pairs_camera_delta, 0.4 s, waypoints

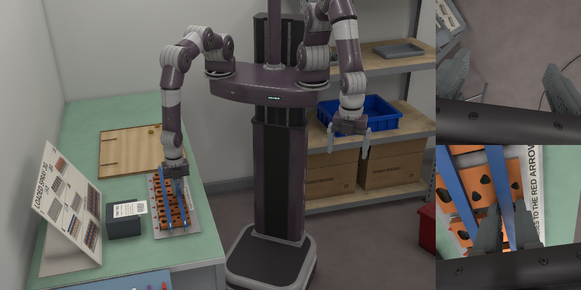R -149 171 1762, 6 87 48, 98 -15 15, 20. L 401 18 1463, 5 88 48, 91 16 -39, 94. Base. Camera 1031, -5 -88 -48

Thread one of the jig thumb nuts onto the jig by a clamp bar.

R: position x=-3 y=-22 z=-10 | L: position x=+0 y=+0 z=+0 rotation rx=-0.1 ry=+0.0 rz=+0.0 | base forward=+0 left=+0 turn_left=+0.0
